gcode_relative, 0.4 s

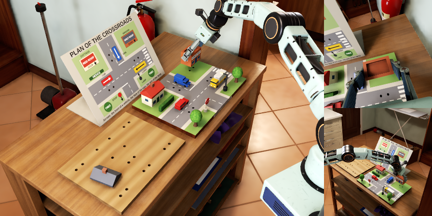R 829 -76 113, 45 22 -87, 43 -90 -1, 79. Camera -303 675 985, 66 -35 -66, -48 -88 -2

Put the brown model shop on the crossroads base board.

G91 G1 X4.5 Y-8.1 Z-32.6 A0.0 B0.0 C0.0 S69.7
